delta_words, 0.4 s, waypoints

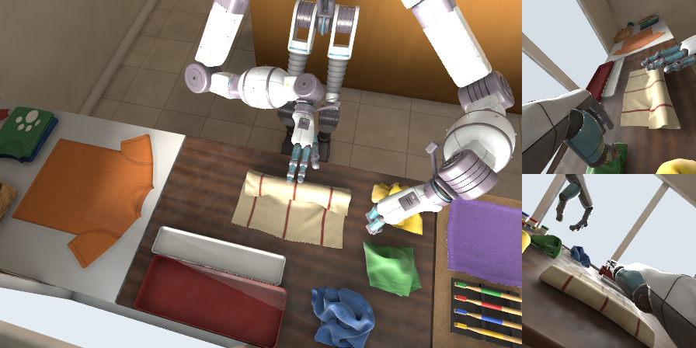R 68 977 518, -14 87 -48, -22 -50 -84, 34, tips 72 128 92, 37 175 123, 6 189 126. L 279 869 287, 1 100 0, 94 -1 35, 30, tips 22 -33 153, 30 -84 155, 6 -83 155. Base. Camera 1812, -6 89 45, 100 7 0

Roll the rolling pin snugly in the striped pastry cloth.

R left 3 down 43 near 3 tipnear 1 open 1t500500500i500503496m500500500 L right 0 open 1t500500500i500500500m500500500 B500500500
